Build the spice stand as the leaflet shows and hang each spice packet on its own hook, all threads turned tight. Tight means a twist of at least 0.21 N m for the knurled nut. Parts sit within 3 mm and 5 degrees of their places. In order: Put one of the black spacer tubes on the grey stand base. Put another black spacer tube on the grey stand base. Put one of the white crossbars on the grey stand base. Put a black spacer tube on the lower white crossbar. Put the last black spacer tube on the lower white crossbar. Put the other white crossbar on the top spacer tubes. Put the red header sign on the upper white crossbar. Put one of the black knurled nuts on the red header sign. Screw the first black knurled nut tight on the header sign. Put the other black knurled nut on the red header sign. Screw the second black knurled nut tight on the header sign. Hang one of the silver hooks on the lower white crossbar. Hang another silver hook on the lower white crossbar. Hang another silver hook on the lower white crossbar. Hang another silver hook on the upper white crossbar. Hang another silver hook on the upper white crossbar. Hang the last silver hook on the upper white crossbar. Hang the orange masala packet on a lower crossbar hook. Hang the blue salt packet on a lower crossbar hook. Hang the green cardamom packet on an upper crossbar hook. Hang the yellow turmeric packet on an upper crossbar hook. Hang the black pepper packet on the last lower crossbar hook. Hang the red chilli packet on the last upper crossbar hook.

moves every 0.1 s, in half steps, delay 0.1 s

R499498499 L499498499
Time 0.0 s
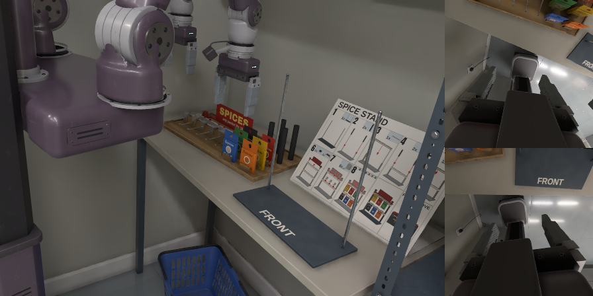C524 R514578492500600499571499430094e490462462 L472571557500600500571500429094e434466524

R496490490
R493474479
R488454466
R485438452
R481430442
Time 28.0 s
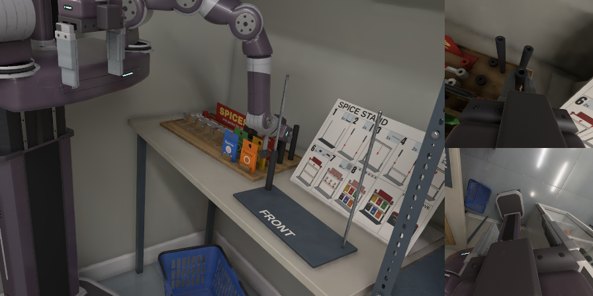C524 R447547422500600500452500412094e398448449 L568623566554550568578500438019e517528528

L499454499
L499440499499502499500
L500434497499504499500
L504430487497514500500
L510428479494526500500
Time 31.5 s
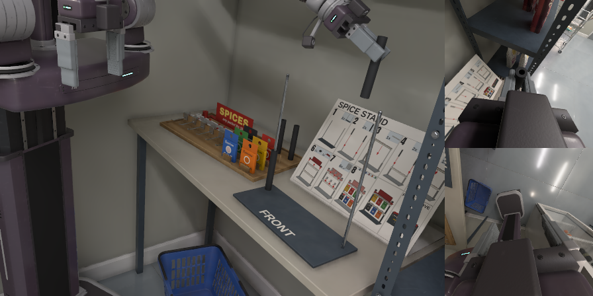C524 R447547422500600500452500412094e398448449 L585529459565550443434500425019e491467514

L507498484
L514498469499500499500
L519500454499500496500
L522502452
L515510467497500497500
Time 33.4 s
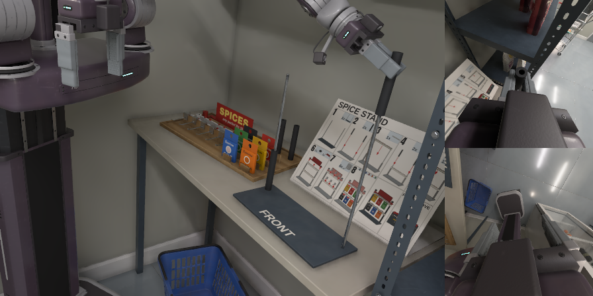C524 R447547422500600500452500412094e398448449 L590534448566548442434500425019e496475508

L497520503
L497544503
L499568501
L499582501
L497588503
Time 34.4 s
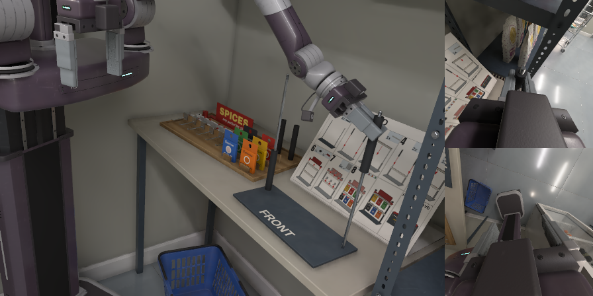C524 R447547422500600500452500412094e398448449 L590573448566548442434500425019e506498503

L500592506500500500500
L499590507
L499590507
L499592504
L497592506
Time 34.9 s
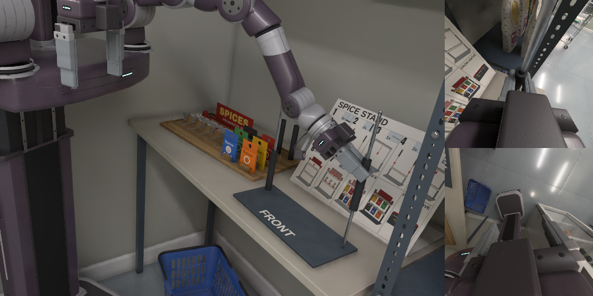C524 R447547422500600500452500412094e398448449 L590599448566548442434501425019e511519501

L497588506
L499580507
L499568507
L499548507
L497532506
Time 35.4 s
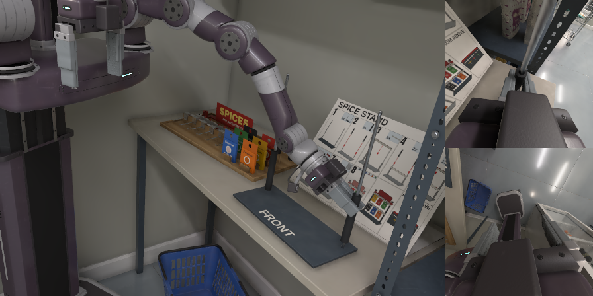C524 R447547422500600500452500412094e398448449 L590619448566548442434501425019e511539501

L497516506
hold
hold
L499498507499500501517
hold
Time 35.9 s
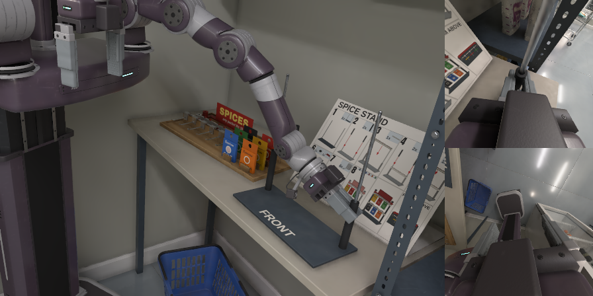C524 R447547422500600500452500412094e398448449 L590621448566548442434500425032e510542501

hold
L499496499
hold
hold
hold
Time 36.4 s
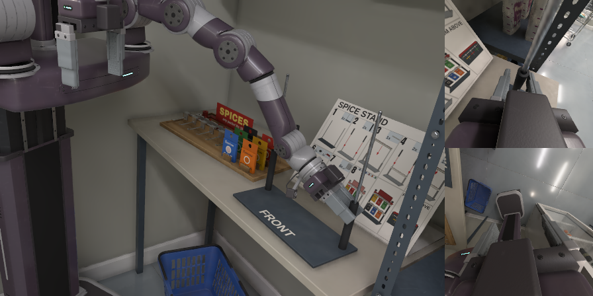C524 R447547422500600500452500412094e398448449 L590621449566548442434500425036e510541501

hold
L482488516
L462478533
Re500500500 L444470549501498501500e509424508
L430470558503500503500
L420472565503502506500
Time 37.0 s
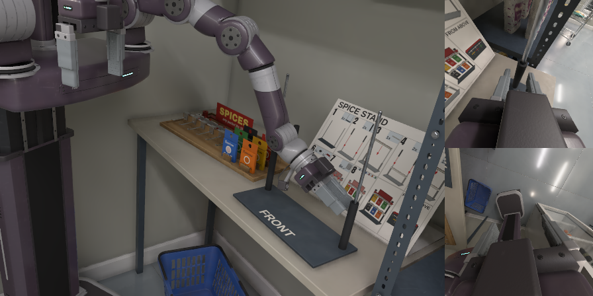C524 R447547422500600500452500412094e398448449 L581617456566549443435500424036e512527504

L415478568504504507500
L415482571504504510500
L415486571504506510500
L418488573504506510500
L422490577506506508485
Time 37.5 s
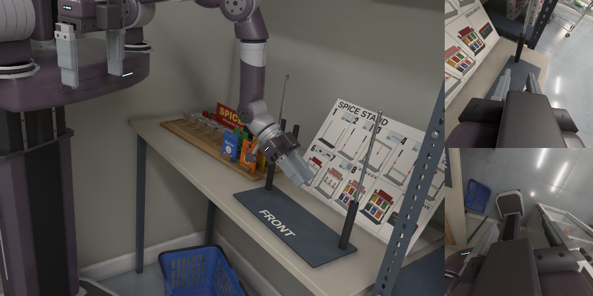C524 R447547422500600500452500412094e398448449 L557612477559557443432498427036e511512514

L425490583506508508500
L429492587504508510500
L438492590504506510500
L446492596504504510500
L453494600506504508500
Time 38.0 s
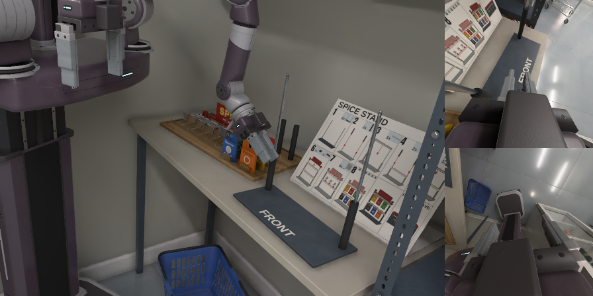C524 R447547422500600500452500412094e398448449 L541610498552564443428496430021e510504535

L459496602506504508500
L466496607506502508500
L472496606507500507500
L476498608507500507500
L480498609507500507500
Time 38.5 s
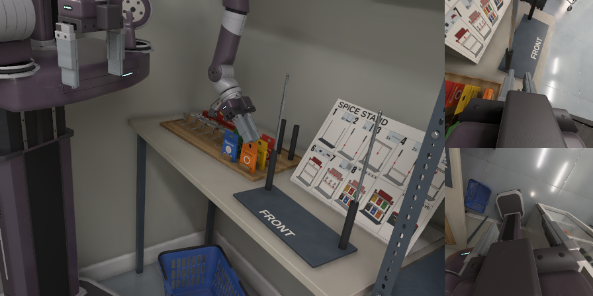C524 R447547422500600500452500412094e398448449 L532609527547570446427495431021e503500561

L485500611509500506500
L485502611509500506500
L485506611509502506500
L486508612509502506500
L486510612507502504500
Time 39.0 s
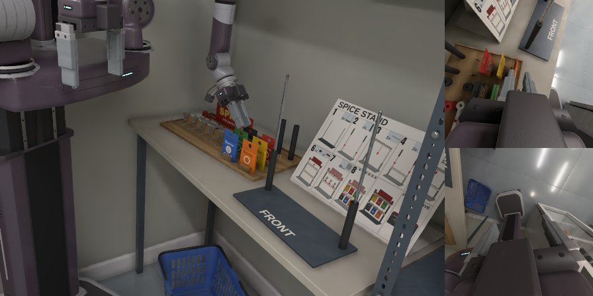C524 R447547422500600500452500412094e398448449 L528610556543576450427497432021e494499580

L487510610507504504500
L487514610509504506500
L487516610510504504500
L486518609510504504500
L486520609509502506500
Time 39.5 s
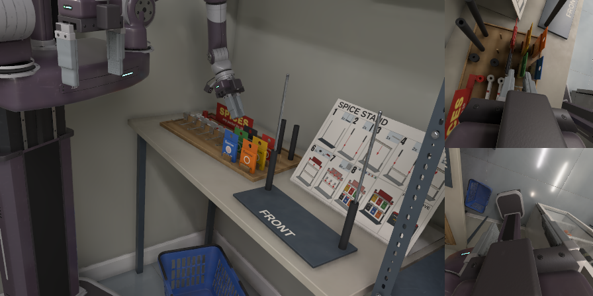C524 R447547422500600500452500412094e398448449 L525614586538580454425498434021e486505593

L486522609510502507500
L487520605513502507500
L491516586511500505500
L494512564509498506500
L496506533506500503500
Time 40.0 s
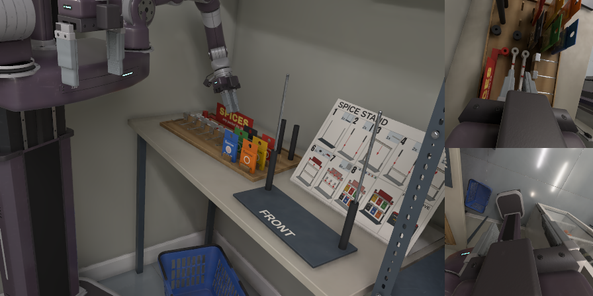C524 R447546423500600500452500412094e398448449 L522619613533586461424499435021e481515601

hold
L499498501
hold
L497502500
L497516503503498500500
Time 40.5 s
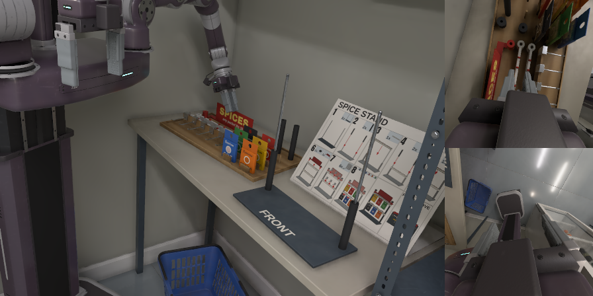C524 R447547422500600500452500412094e398448449 L522620615533586462424500435021e481516601

L494534506
L494552506503500500500
L494560506503500500500
L497560503
L499554501
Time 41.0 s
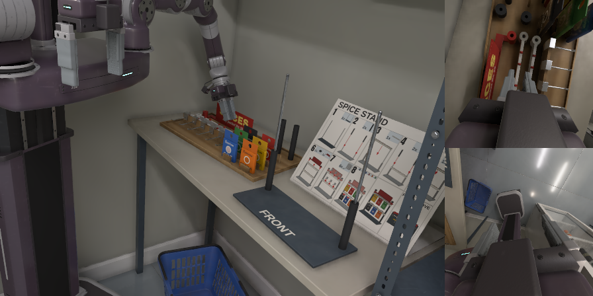C524 R447546422500600500452500412094e398448449 L521632617533587463424501435021e480529602

L499546499
L497536497
L500520497
L499506499
hold
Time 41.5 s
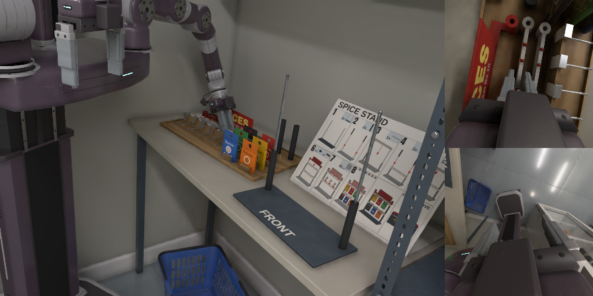C524 R447547422500600500452500412094e398448449 L521642617533587463424501435021e480537602

L499498499501500499479
hold
hold
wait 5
L503498497
hold
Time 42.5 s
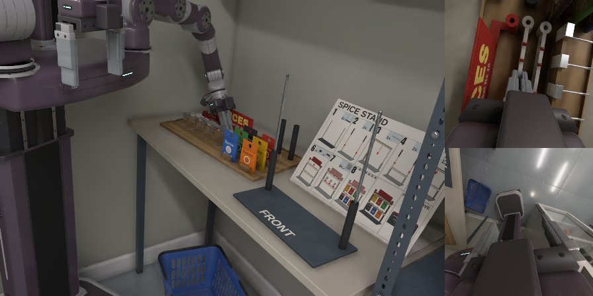C524 R447547422500600500452500412094e398448449 L521642617533587464424502435008e480537602

hold
L500498497
hold
L499494499
L499474499
L500450497
L501430493
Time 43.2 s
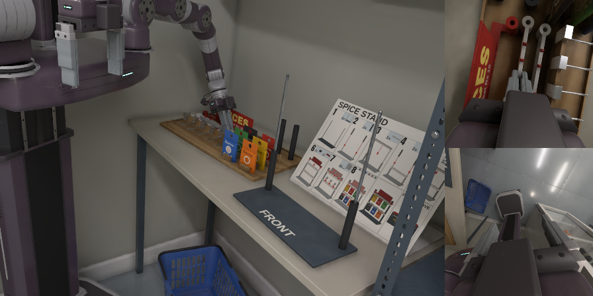C524 R447546423500600500452500412094e398448449 L521637617533587464424502435008e480532602

L503418486500498500500
L509414465501498499500
L513412443
L514418425501502499500
L514426414501504499500
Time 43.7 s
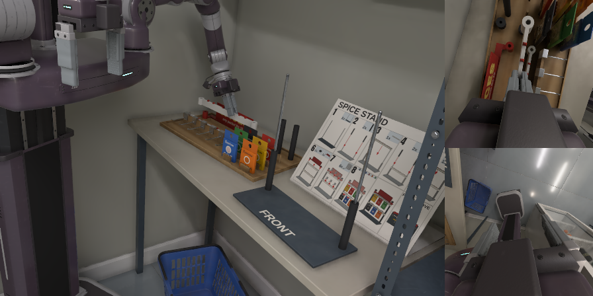C524 R447547422500600500452500412094e398448449 L524618608535587466425504433008e483506596

L509434405500506500500
L501440401500506500500
L496446398500506500500
L491450397500506500500
L490452395500508500500
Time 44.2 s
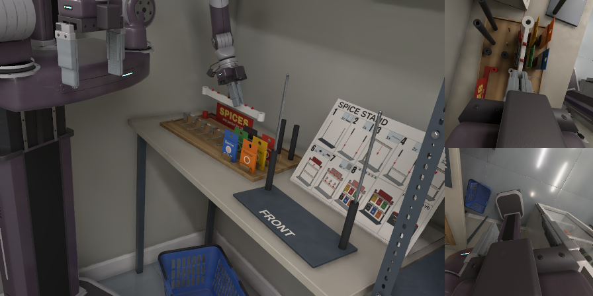C524 R447547422500600500452500412094e398448449 L525602582534588466423505437008e487487581

L489452394499508501500
L490450395499508501500
L494448397499508501500
L499444398499510501500
L501442401497510503500
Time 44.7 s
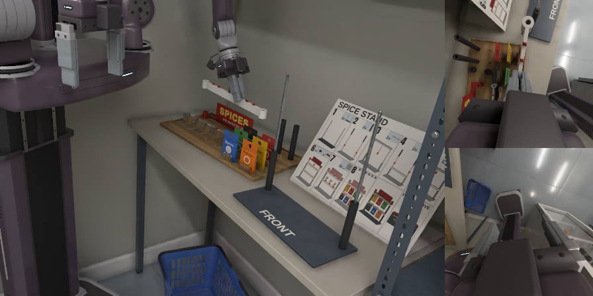C524 R447547422500600500452500412094e398448449 L523589555531588465419505442008e486472561

L507438404497508503500
L513436406497508503500
L517436408497508503500
L520434408
L521434409496504501500
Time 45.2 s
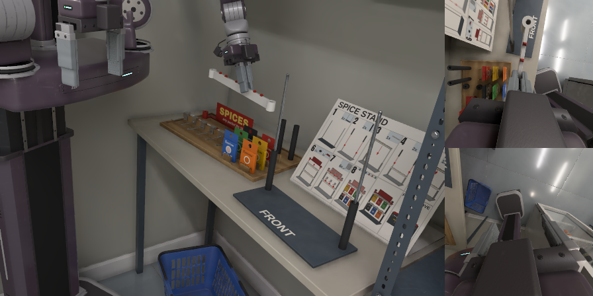C524 R447547422500600500452500412094e398448449 L527573529526589462415502447008e480460542

L523436408
L523438408497504500500
L524438406
L526438408497502500500
L524440412
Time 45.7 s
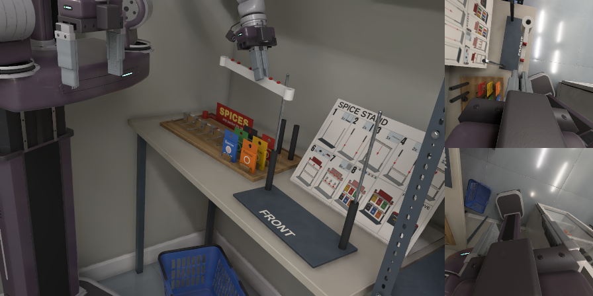C524 R447547422500600500452500412094e398448449 L534557505525588460415501448008e473454530

L520450428496500499500
L515462447
L507476473
L500490492
hold
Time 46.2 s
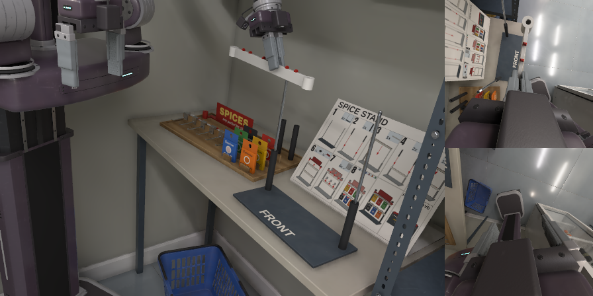C524 R447547422500600500452500412094e398448449 L538548490526587458415500448008e471453526

hold
hold
hold
L497498503
hold
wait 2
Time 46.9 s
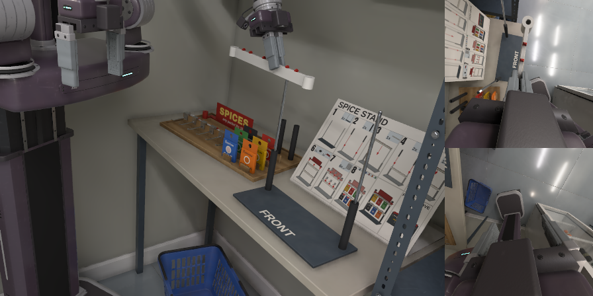C524 R447547422500600500452500412094e398448449 L538548491526587458415500448008e471453527

L510498481
L526500461
L544502440
L557504424
L564504417500502497500
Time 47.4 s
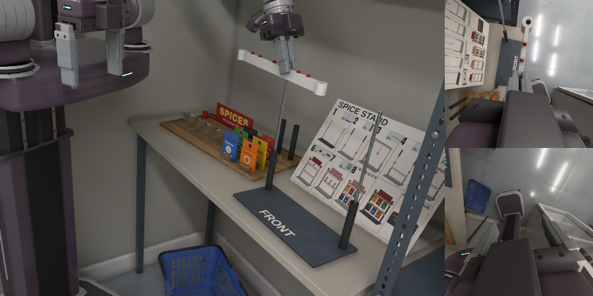C524 R447547422500600500452500412094e398448449 L547549479525587458414500448008e479458520

L560502421
L547498437
L532498456
L515496476
hold
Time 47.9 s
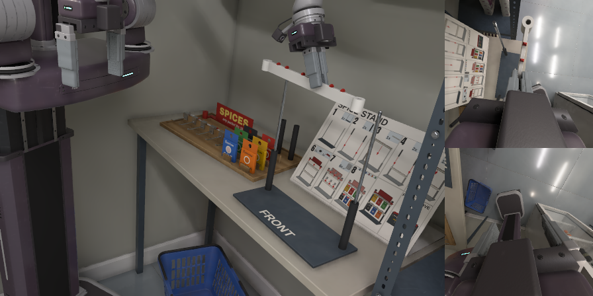C524 R447547422500600500452500412094e398448449 L558550463526587458414501449008e488466512

hold
hold
L514498511
L533498521
L550498532
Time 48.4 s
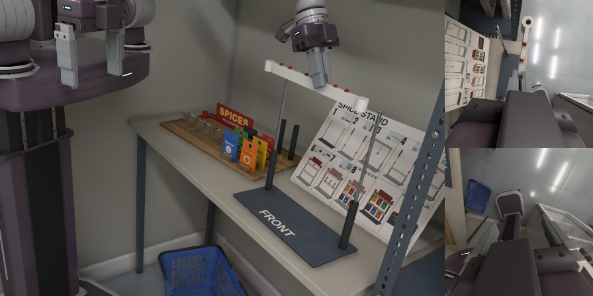C524 R447547422500600500452500412094e398448449 L562549465526587457414501449008e490467513

L560498539
L553500535
L539504526
L517512514
L504518504
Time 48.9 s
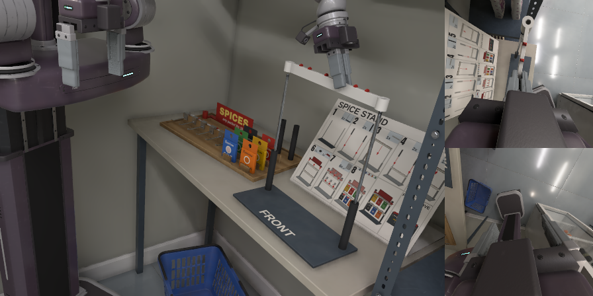C524 R447547422500600500452500412094e398448449 L574551473526587457414500449008e498474516

L497518500
L496522499
hold
L499502499
L497496500
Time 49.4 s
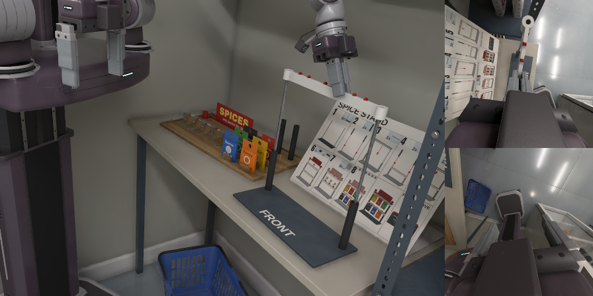C524 R447547422500600500452500412094e398448449 L574556473526587458414501448008e500476516

hold
hold
hold
L497516500
L497540500
L499566499
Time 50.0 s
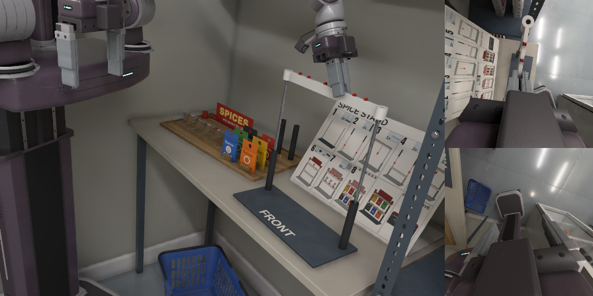C524 R447547422500600500452500412094e398448449 L574560473526587458414501449008e501477515

L497578500
L497584500
L497584500
L497584500
L494606503
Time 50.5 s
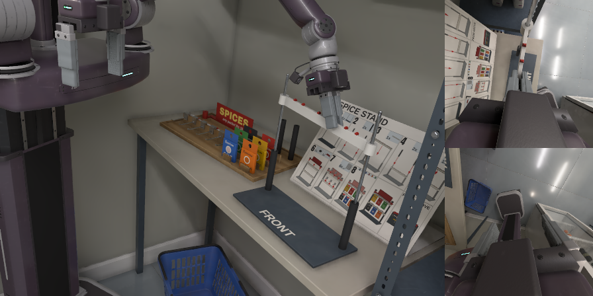C524 R447546422500600500452500412094e398448449 L575575472528586457414502448008e507486513

L506502503501500501500
L510504501499500504500
hold
hold
L500506497
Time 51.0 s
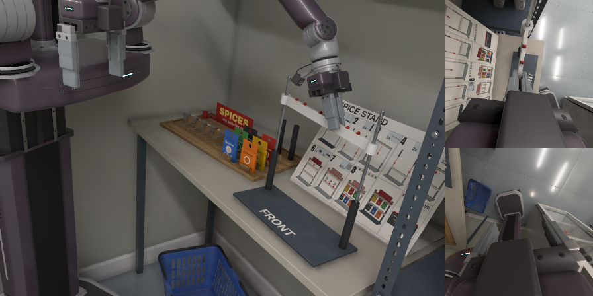C524 R447547422500600500453500412094e398448449 L576576473527586458414502449008e506486513

hold
L507504501
L506502503
L504500501
L501500501
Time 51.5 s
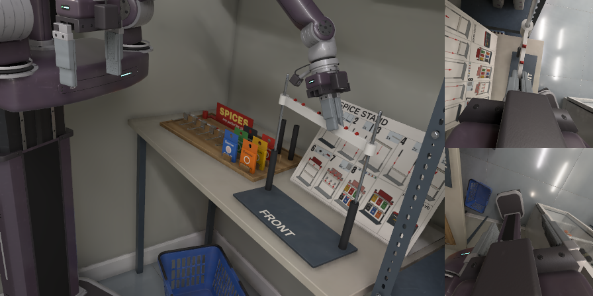C524 R447547422500600500452500412094e398448449 L575576472528586457414502448008e506486513

L501498501
L499498501
L499494501499500499500
R499498501 L500488500496500499500
L500484500494500497500
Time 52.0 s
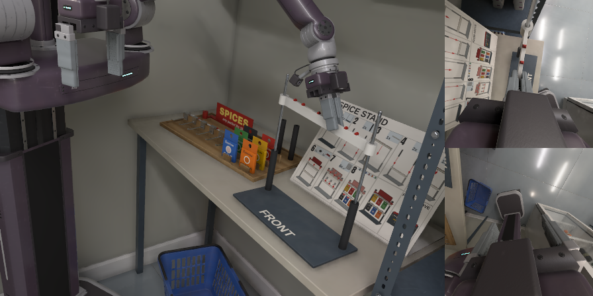C524 R447547422500600500452500412094e398448449 L575576472528586457414502448008e506485514

L500478500493500496500
L499480501494500497500
L499492501
hold
hold
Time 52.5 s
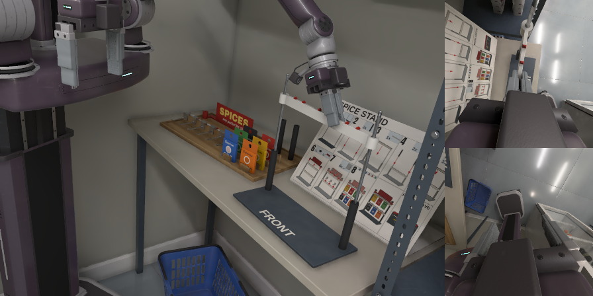C524 R447546422500600500452500412094e398448449 L575573472529584454414501448008e505484515

L499510501
L499524501499500499500
L499534501
L499540501
L499544501
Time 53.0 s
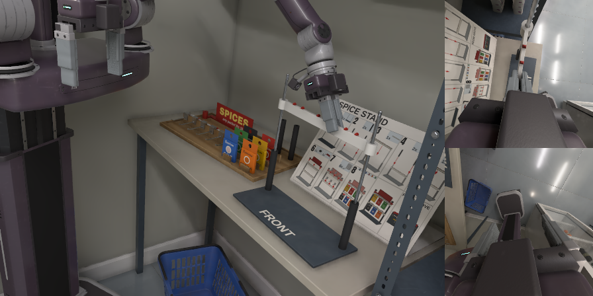C524 R447546422500600500452500412094e398448449 L575579472530583453414501448008e508488514

L499542501
L499542501
L499544501
L499542501
L497542503
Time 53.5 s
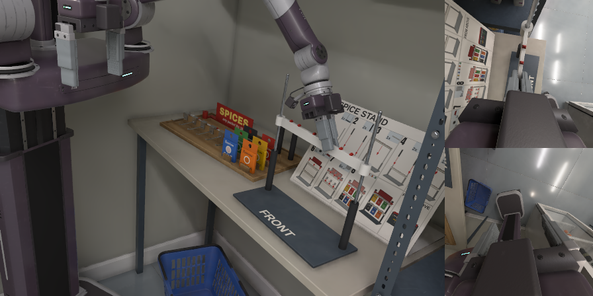C524 R447547422500600500452500412094e398448449 L575592472529583453414501448008e511496513

L497542503
L496542501
L497542500
L499540501
L497534503
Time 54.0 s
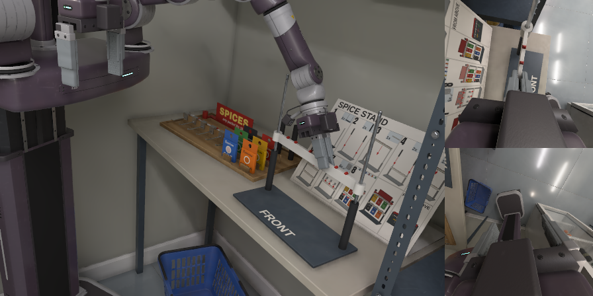C524 R447547422500600500452500412094e398448449 L575604472529583453414501448008e514506512

L497526503
L499516501
hold
hold
hold
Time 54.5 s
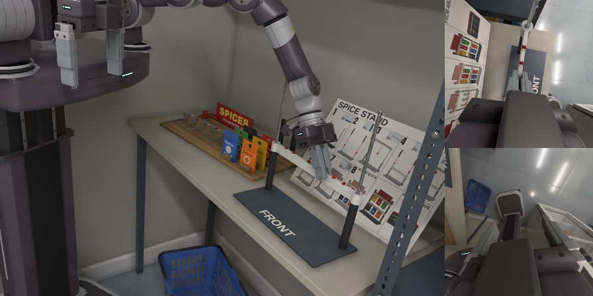C524 R447547422500600500452500412094e398448449 L575609472530583453414501448008e515509512

L496502501500500500514
hold
hold
hold
hold
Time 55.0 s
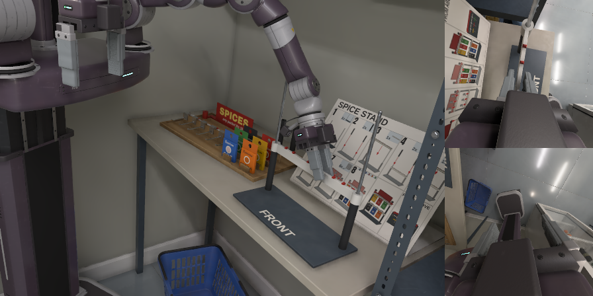C524 R447547422500600500452500412094e398448449 L575609472530583453414501448022e515509512

hold
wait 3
L499474501
L499452501
L504442501
L509448503499502501500
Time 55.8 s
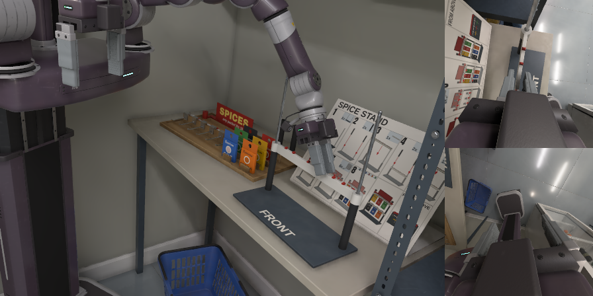C524 R447547422500600500452500412094e398448449 L575603472530583453414501448022e513503513

L521456512497504500500
L534464525496504499500
L540470548496502499500
L536474569496498499522
L525480589496494499500
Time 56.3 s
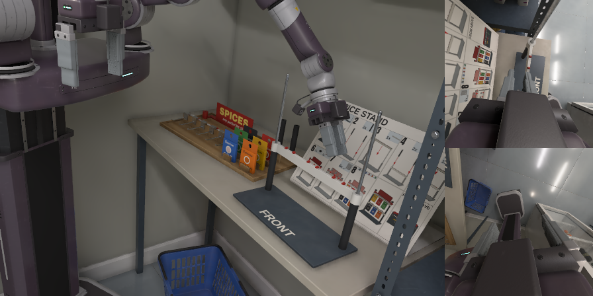C524 R447547422500600500452500412094e398448449 L584593480529582450413500450022e515501521

L514488600496492499500
L500496603496490499500
L490504605496490499500
L483508603496490499500
L477514604496488499500
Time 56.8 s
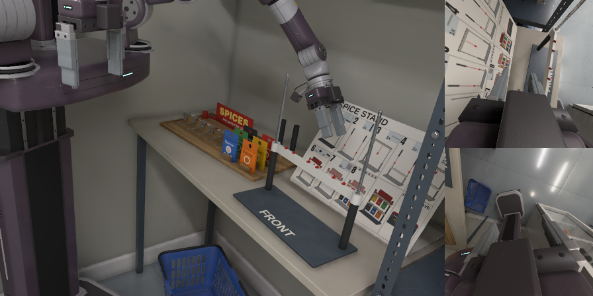C524 R447546422500600500452500412094e398448449 L585592508534579449418499443044e515499538

L477516604497488497500
L476516602497488497500
L477518601497488497500
L479520602497488497500
L480522601497488497500
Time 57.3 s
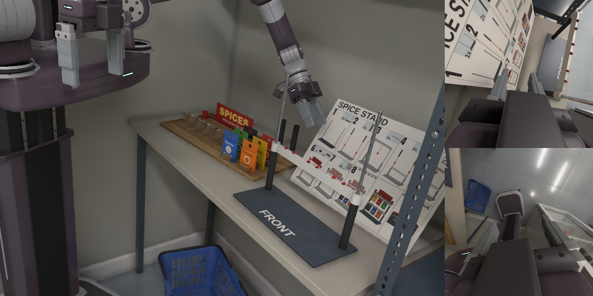C524 R447546422500600500452500412094e398448449 L580597536541576451424499434044e512501555

L480524601497486494500
L480526601497486494500
L479526599497486494500
L479530596497486494500
L480534592498488493500
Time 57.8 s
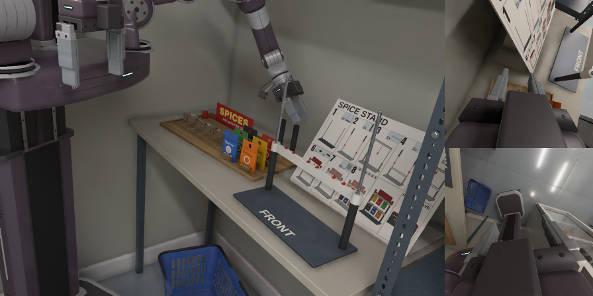C524 R447546422500600500452500412094e398448449 L575605564550573453433499426044e507510572

L484532574500490494500
L489522551500492497500
L495510526
hold
hold
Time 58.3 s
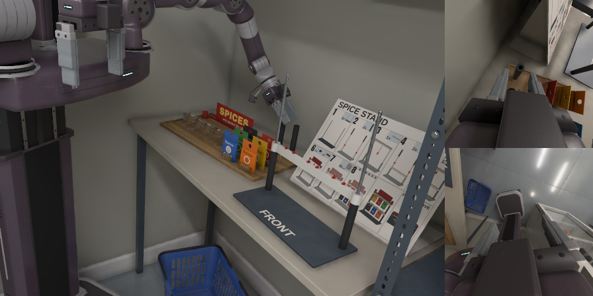C524 R447546422500600500452500412094e398448449 L572611579555571456438500422044e504517579

hold
hold
L497498500
L501502496
L507510487501500499500
L514518480
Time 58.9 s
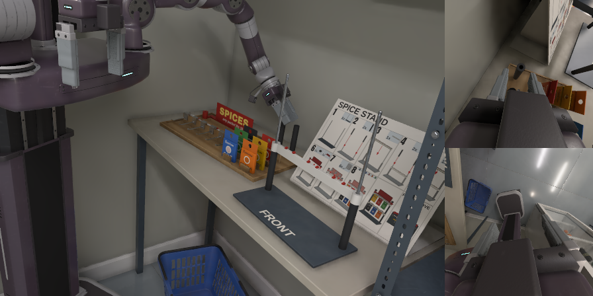C524 R447546422500600500452500412094e398448449 L573612578556571456438500422044e505518578

L521526476
L524528478501498499500
L518524481
L511514489
hold
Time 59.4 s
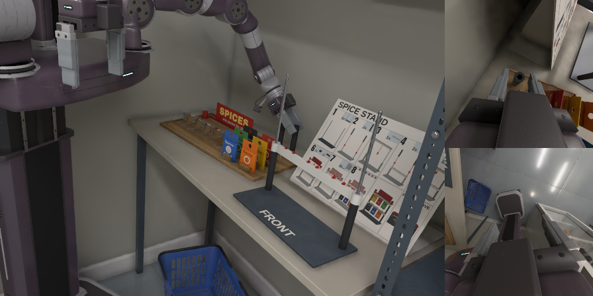C524 R447546422500600500452500412094e398448449 L578619573556571457438501421044e508525575

hold
L497496500500500500460
L496498499500500500460
L499498499500500500473
hold
